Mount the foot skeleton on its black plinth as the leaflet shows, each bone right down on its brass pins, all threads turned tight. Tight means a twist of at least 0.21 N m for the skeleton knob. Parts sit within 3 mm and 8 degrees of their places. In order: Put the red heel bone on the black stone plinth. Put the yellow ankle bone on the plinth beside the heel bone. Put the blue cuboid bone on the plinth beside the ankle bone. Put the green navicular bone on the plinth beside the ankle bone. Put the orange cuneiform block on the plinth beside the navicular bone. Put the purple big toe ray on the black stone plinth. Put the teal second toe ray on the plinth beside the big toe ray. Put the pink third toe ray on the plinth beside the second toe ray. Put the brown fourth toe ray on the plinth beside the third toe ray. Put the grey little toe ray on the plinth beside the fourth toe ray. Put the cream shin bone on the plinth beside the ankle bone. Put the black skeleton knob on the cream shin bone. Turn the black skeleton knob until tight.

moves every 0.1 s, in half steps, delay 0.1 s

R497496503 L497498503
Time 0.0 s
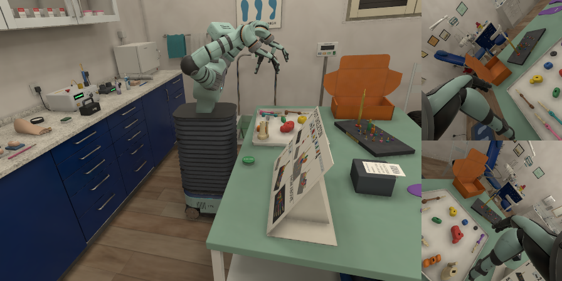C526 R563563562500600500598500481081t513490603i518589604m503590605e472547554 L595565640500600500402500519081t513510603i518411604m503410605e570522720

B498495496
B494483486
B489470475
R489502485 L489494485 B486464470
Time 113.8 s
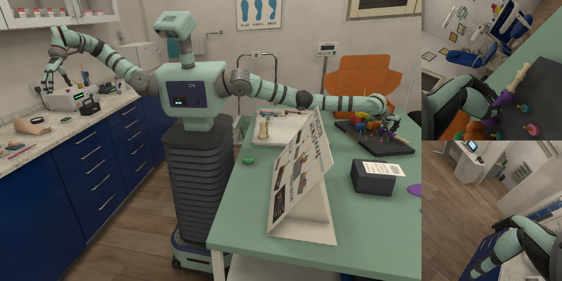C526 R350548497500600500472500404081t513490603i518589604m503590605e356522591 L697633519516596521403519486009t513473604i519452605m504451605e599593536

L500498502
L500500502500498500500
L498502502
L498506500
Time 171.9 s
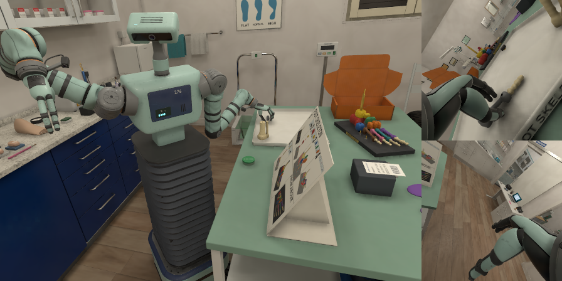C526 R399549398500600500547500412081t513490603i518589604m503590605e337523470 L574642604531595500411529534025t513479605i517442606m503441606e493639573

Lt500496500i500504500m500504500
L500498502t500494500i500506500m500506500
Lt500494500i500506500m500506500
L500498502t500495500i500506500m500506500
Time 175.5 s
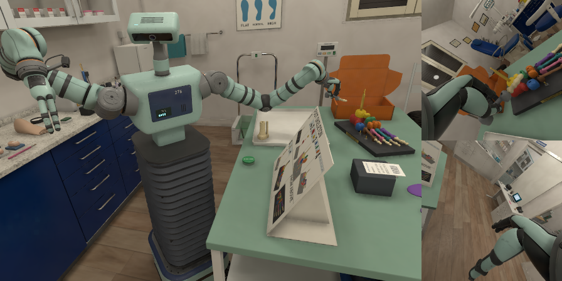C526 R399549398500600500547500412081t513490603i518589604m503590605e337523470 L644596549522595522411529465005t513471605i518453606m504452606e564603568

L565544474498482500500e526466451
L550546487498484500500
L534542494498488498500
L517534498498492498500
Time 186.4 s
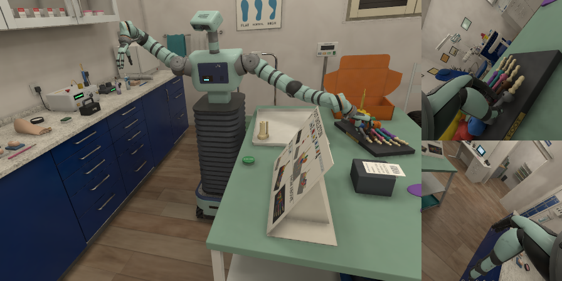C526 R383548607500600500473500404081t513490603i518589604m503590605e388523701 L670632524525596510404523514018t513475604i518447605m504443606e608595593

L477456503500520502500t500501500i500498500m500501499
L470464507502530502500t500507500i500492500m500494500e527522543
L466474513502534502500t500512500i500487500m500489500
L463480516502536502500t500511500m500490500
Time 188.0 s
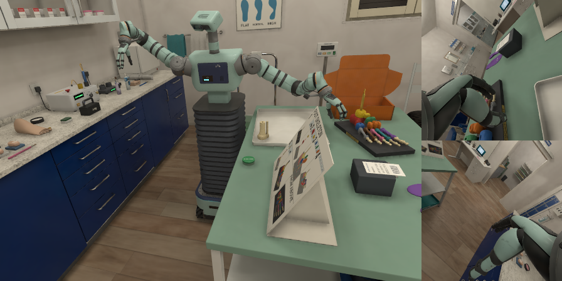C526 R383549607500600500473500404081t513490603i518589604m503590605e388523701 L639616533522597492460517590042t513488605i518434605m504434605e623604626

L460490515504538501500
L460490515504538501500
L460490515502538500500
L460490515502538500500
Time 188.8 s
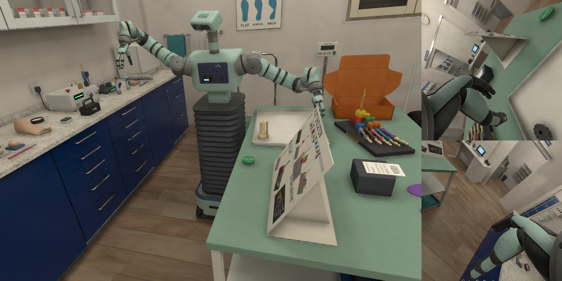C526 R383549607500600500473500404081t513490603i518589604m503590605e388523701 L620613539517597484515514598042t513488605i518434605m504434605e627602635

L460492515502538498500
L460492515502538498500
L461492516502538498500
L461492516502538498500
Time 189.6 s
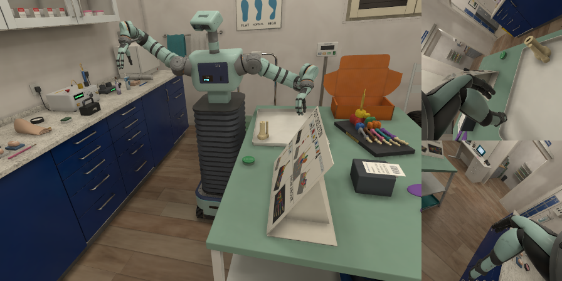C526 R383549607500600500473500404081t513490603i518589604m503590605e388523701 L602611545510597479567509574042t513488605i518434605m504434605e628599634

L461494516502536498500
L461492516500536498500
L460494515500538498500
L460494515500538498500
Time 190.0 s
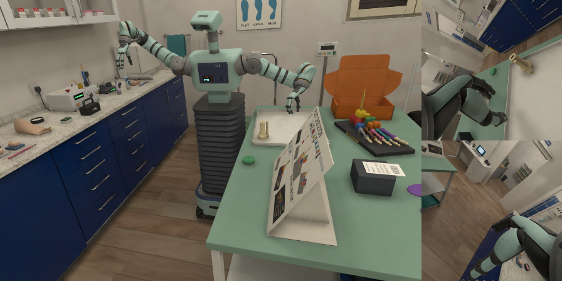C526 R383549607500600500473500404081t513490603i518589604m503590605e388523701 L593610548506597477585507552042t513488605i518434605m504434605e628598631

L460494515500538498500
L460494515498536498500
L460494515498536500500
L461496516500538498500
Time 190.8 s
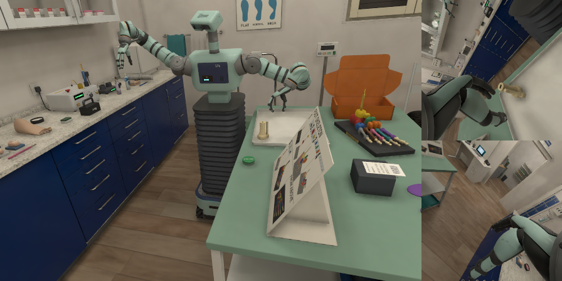C526 R383549607500600500473500404081t513490603i518589604m503590605e388522701 L575609554496597476600503497042t513488605i518434605m504434605e626595621

L460500513498538498500
L462502514498534498500
L464502512498532500500
L471504510498528500500
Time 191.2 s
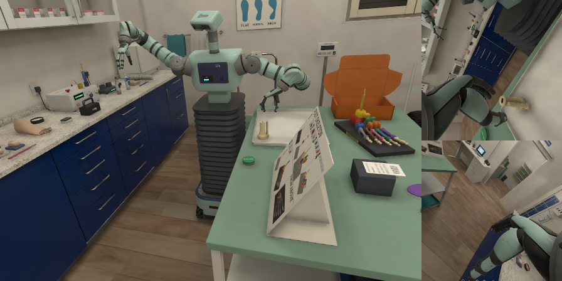C526 R383549607500600500473500404081t513490603i518589604m503590605e388522701 L565610556490597476594501467042t513488605i518434605m504434605e624593613

L478506507498522500500
L485506505500516500500
L493506503500512500500
L498502502
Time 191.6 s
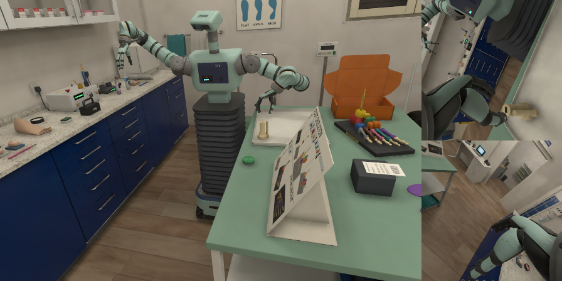C526 R383549607500600500473500404081t513490603i518589604m503590605e388522701 L560612557487597478588500452042t513488605i518434605m504434605e622593610

hold
L500498502
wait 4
L502498500
hold
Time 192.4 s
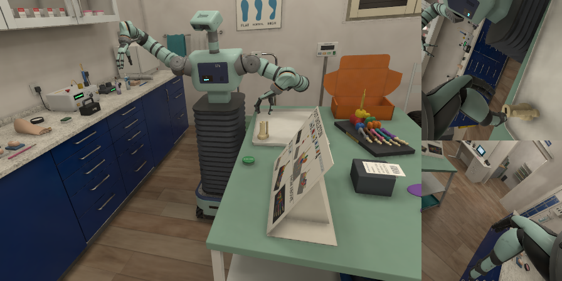C526 R383549607500600500473500404081t513490603i518589604m503590605e388522701 L560612557487597478587501451042t513488605i518434605m504434605e621593610

hold
L500500502
L498510500
L495522497498502500500e488524497
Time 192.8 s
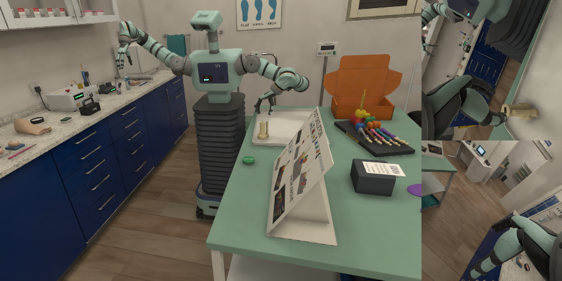C526 R383549607500600500473500404081t513490603i518589604m503590605e388522701 L560613557487597478587501451042t513488605i518434605m504434605e621594610

L493532494e482532496
L494538492
L494536492
L495532495
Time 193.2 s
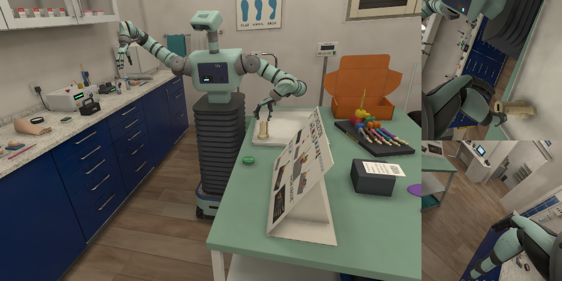C526 R383549607500600500473500404081t513490603i518589604m503590605e388523701 L558622555487596477587500450042t513488605i518434605m504434605e618601609

L497524495
L497518497
L498512498
L500506500
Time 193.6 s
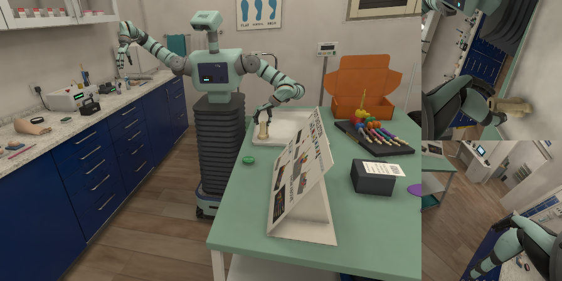C526 R383549607500600500473500404081t513490603i518589604m503590605e388523701 L557627554487596477587500450042t513488605i518434605m504434605e616604610

hold
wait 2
Lt500494500i500505500m500505500
hold
Li500505500m500505500
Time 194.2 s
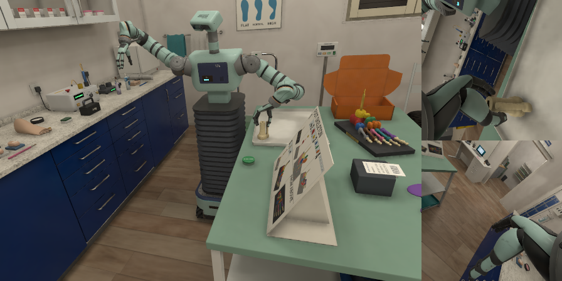C526 R383549607500600500473500404081t513490603i518589604m503590605e388523701 L557627554487596477587500450040t513487605i518435605m504435605e616604610

Lt500495500i500504500m500505500
Li500504500m500505500
Lt500496500i500504500m500505500
Lt500496500i500504500m500505500
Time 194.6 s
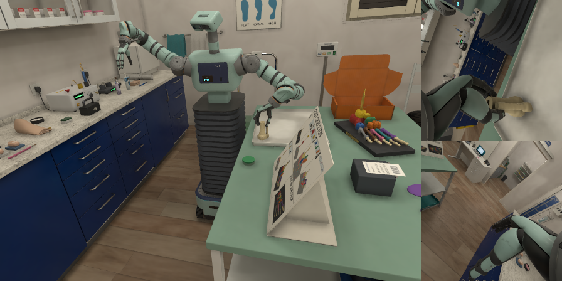C526 R383549607500600500473500404081t513490603i518589604m503590605e388523701 L557627554487596477587500450027t513481605i518441605m504441605e616604610

Lt499500500i500504500m499500500
Li500502501m500499500
Lt500488497i499505499m500504499
Lt502477493i499511496m501508497
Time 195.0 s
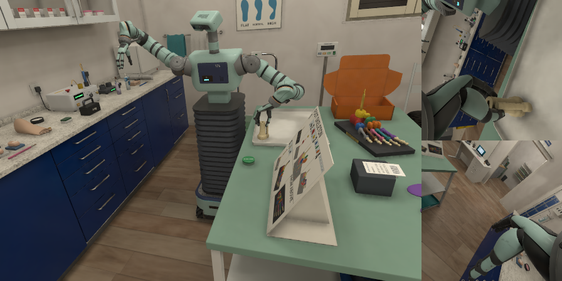C526 R383549607500600500473500404081t513490603i518589604m503590605e388523701 L557627554487596477587500450025t513480605i518444606m503443605e616604610

Lt502481494i499510496
L500490502t502481494i500511496
L500478502t502480493i500512496
L502466502500496498500
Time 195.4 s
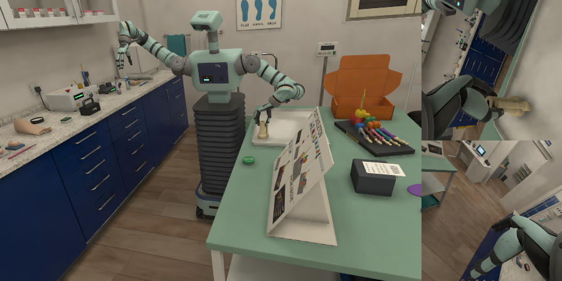C526 R383549607500600500473500404081t513490603i518589604m503590605e388523701 L557626554487596477587500450021t513477604i518444605m504444605e616604610

L505456503500492500500m500508497
L518452504500484500500t502478492i499514495m500509497
L536454504500472500500t502476491i499516495m500510497e524480522
L548458505500466500500t502473489i499518494m500511496
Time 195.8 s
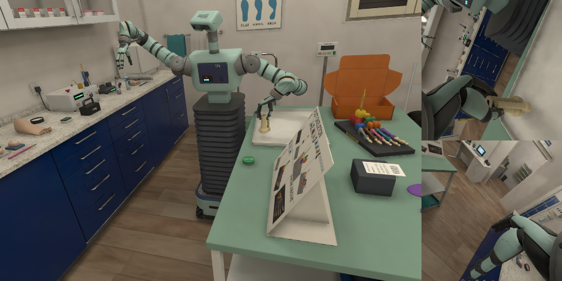C526 R383549607500600500473500404081t513490603i518589604m503590605e388523701 L560617554490597476591499459020t513477604i518444605m503444605e619598610

L554460506500464500500
L554464506500464500500
L554466506500464500500
L554466506500464500500
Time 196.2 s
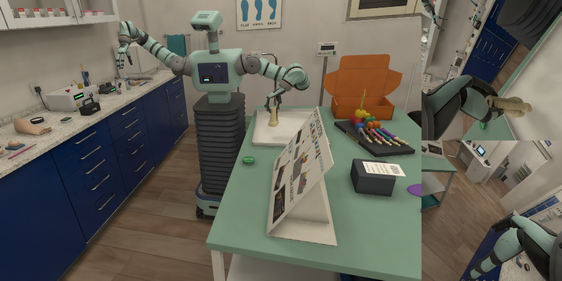C526 R383548607500600500473500404081t513490603i518589604m503590605e388523701 L572609555496596474599500486020t513476604i519445605m503444605e626594618

L556466507500464500500
L556466505500464498500
L556468505500464498500e511492531
L556468507500464500500
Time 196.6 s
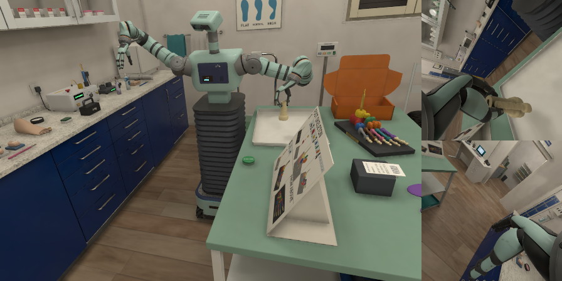C526 R383549607500600500473500404081t513490603i518589604m503590605e388523701 L585602555504597474599500513019t513476604i519445605m502444605e630590627

L556470507500464500500
L556470505500464498500
L556470505498464498500
L556470507498464498500
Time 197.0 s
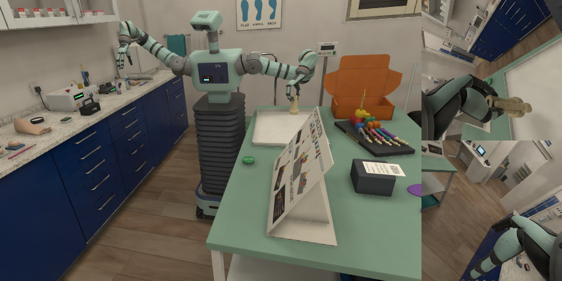C526 R383549607500600500473500404081t513490603i518589604m503590605e388523701 L600596556512596476590500544019t513476604i519445605m502444605e632588635

L556470507500464500500
L556470505500464500500
L558470505500464498500
L558470505500464498500
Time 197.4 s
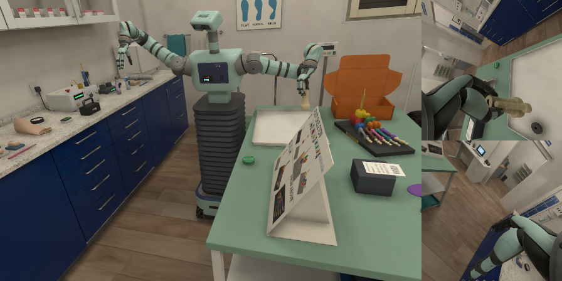C526 R383549607500600500473500404081t513490603i518589604m503590605e388523701 L611590557517596480577500564019t513476604i519445605m502444605e634585639

L556470507500464500500e504490511
L558470507498462500500
L558470505498462498500
L558470505500464498500t504474490i497518493
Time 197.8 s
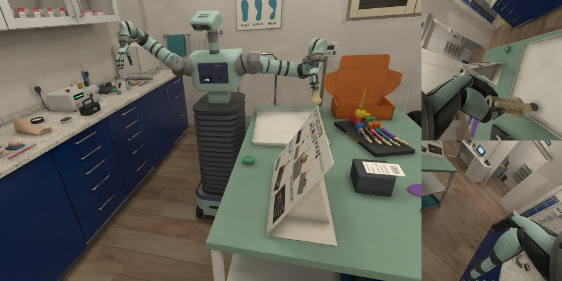C526 R383549607500600500473500404081t513490603i518589604m503590605e388523701 L624585558522596485556500583019t513476604i519445605m502444605e635582642

L556470505500464498500
L556472505500464498500
L558472505498464498500
L558472505498464498500
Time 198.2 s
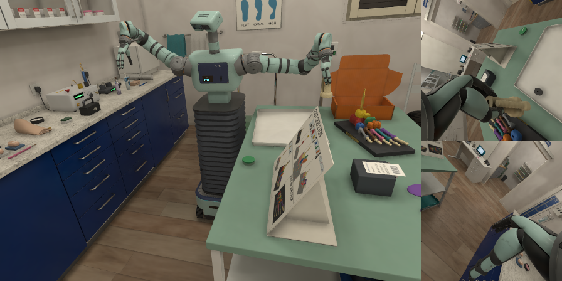C526 R383549607500600500473500404081t513490603i518589604m503590605e388523701 L637579559525596492531500595020t515477604i516444605m502445605e636577643

L560474506500464500500t500473489i500518493m502510496
L560474506500462500500
L558472505498462498500
L558474505500464498500
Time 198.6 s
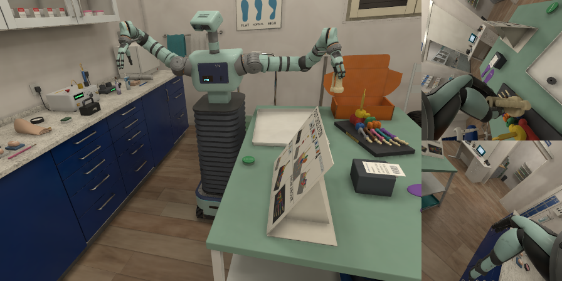C526 R383549607500600500473500404081t513490603i518589604m503590605e388523701 L651574560526597499503500600020t515477604i516445605m503445605e636572643

L558474505500464498500
L561474504498464498500
L561476504498464498500
L560476506500464498500t499473489
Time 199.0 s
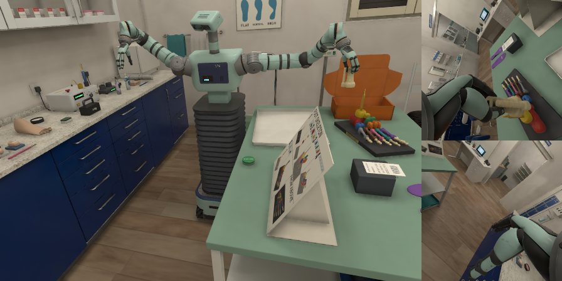C526 R383549607500600500473500404081t513490603i518589604m503590605e388523701 L666568561525597507472500596020t515477604i516445605m503445605e636565640

L560478506500462498500
L558480505498464498500
L554482504498468498500
L548486505500472498500
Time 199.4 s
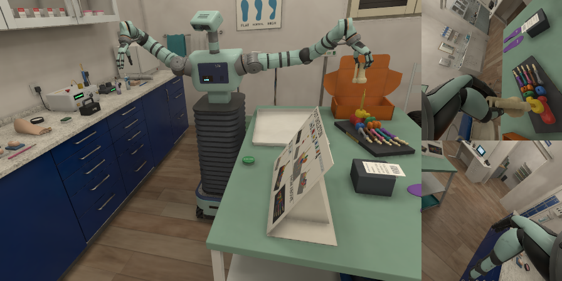C526 R383549607500600500473500404081t513490603i518589604m503590605e388523701 L678565562522597513450500587020t513477604i516445605m503444605e635560636

L538492505500478498500
L528498504500484498500
L518502504500488498500
L507502504498492498500
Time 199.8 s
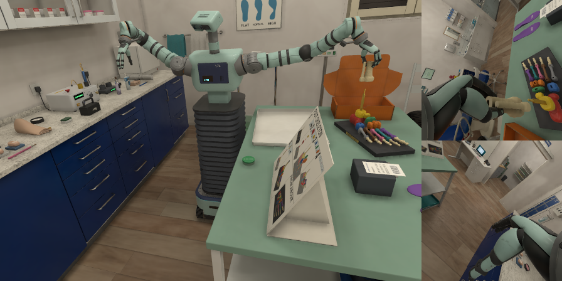C526 R383549607500600500473500404081t513490603i518589604m503590605e388523701 L686565562520597517437499578020t513477604i516445605m503444605e634555632

hold
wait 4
L497494503
hold
L497494503t500474489
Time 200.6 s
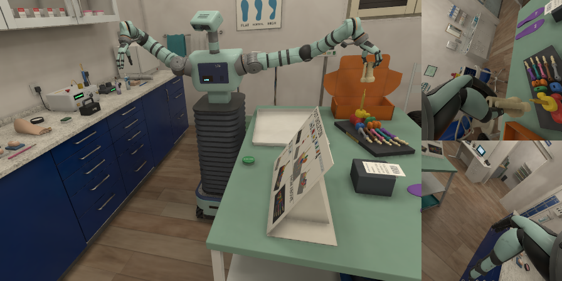C526 R383549607500600500473500404081t513490603i518589604m503590605e388523701 L686565562520596517435501576020t513477604i516445605m503444605e634556632

hold
hold
hold
L496498501
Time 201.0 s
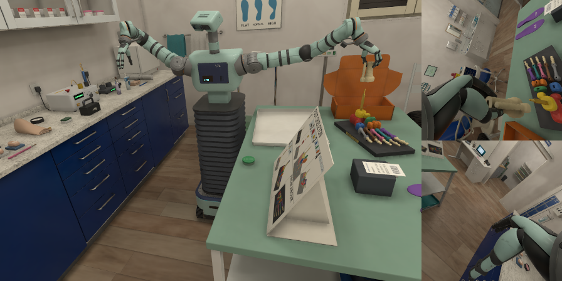C526 R383549607500600500473500404081t513490603i518589604m503590605e388523701 L686565562520596517435501576020t512477604i516445605m504444605e634556632

L494502499500502500500
L495504497
L495504497500502502500
L492504498500502502500
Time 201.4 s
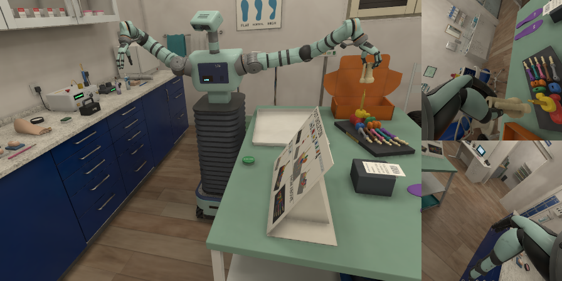C526 R383549607500600500473500404081t513490603i518589604m503590605e388523701 L685567561520596517436500577020t512477604i516445605m504444605e634556632

L492504498500502502500
L495504497500502502500
L495502497500502502500
L494502499500504500500
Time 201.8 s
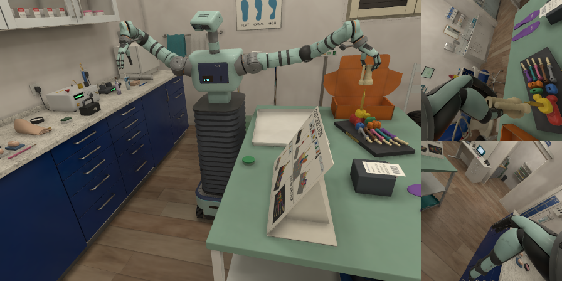C526 R383549607500600500473500404081t513490603i518589604m503590605e388523701 L684569560519597516437499578020t512477604i516445605m504444605e634556632

L492504498
L494504499500502502500
L495502497
L493502496500502502500
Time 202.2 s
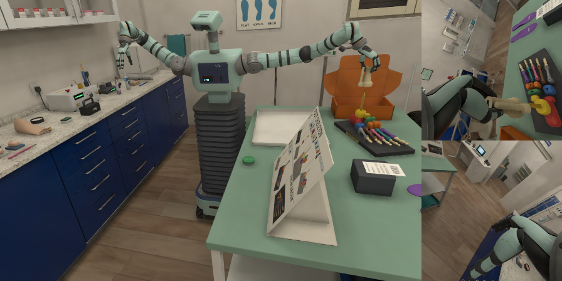C526 R383549607500600500473500404081t513490603i518589604m503590605e388523701 L683570559519597516439499579020t512477604i516445605m504444605e634557632

L492504498
L496504499498502500500
L498504502
L499506504
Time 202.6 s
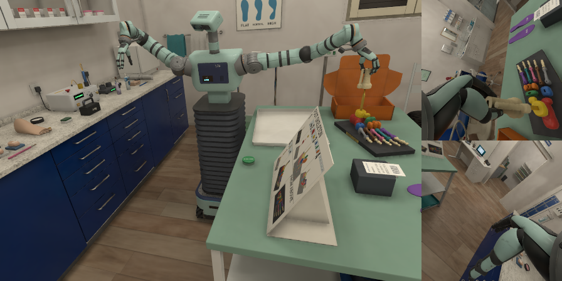C526 R383549607500600500473500404081t513490603i518589604m503590605e388523701 L682572558519597515440499580020t512477604i516445605m504444605e634558632

L499506504
L499506504
L497508503
L498506502t503473490m500511495
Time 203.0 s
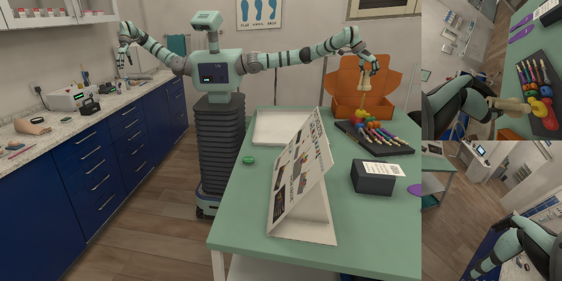C526 R383549607500600500473500404081t513490603i518589604m503590605e388523701 L682575558519597515440499580020t512477604i516445605m504444605e634559633

L500502502
hold
hold
L499504504
